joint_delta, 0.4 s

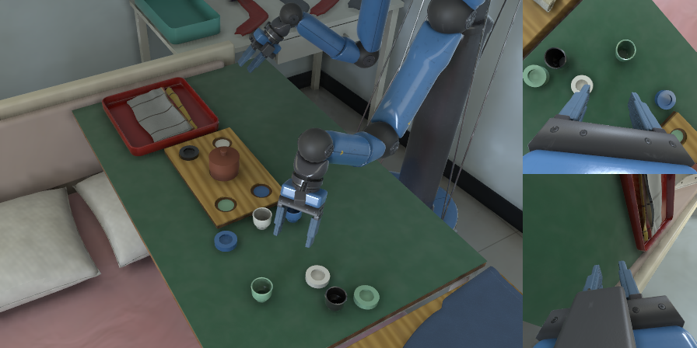R joints 4 -6 134 3 -86 -93, 502 -235 87, 67 0 -75, 75 0 67, 33. L joints 32 35 89 -6 -103 -165, 576 556 117, 25 28 -93, 76 -64 1, 69. Torso joints 547. Base. Camera 884 1376 1097, -20 -71 -67, -97 25 2

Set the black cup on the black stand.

L564513462500525489500 B500500500
